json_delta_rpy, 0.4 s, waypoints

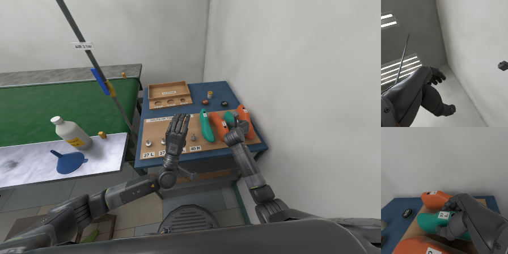R 551 -316 896, 82 6 -57, 7 -100 -1, 40, tips 16 19 124, 21 74 125, 4 75 125, -12 76 122, -28 80 109. L 421 -20 1059, 93 -36 1, 3 6 -100, 70, tips 15 -4 124, 21 -89 125, 4 -89 125, -12 -90 122, -27 -92 108. Base. Head -5 50. Camera 69 -7 1456, 64 -5 -76, -8 -100 0

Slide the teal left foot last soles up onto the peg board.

{"right": {"position": {"x": 0.2, "y": 0.6, "z": -2.6}, "rotation": {"roll": 0.1, "pitch": 0.1, "yaw": 0.0}, "grip": 0.19, "thumb": {"thumb_x": 1.5, "thumb_y": 28.0, "thumb_z": -7.4}, "index": {"index_x": 0.0, "index_y": -12.9, "index_z": -3.1}, "middle": {"middle_x": 0.0, "middle_y": -5.6, "middle_z": -1.8}, "ring": {"ring_x": 0.0, "ring_y": -3.6, "ring_z": -1.0}, "little": {"little_x": 0.1, "little_y": -3.7, "little_z": 0.0}}, "left": {"position": {"x": 0.0, "y": 0.4, "z": -0.1}, "thumb": {"thumb_x": 0.2, "thumb_y": 0.1, "thumb_z": 0.0}, "index": {"index_x": -0.1, "index_y": -0.2, "index_z": 0.6}, "middle": {"middle_x": 0.0, "middle_y": -0.2, "middle_z": 0.0}, "ring": {"ring_x": 0.0, "ring_y": 0.2, "ring_z": 0.0}, "little": {"little_x": 0.0, "little_y": 0.1, "little_z": 0.2}}, "base": {"forward": 0.0, "left": -0.1, "turn_left": 0.0}}
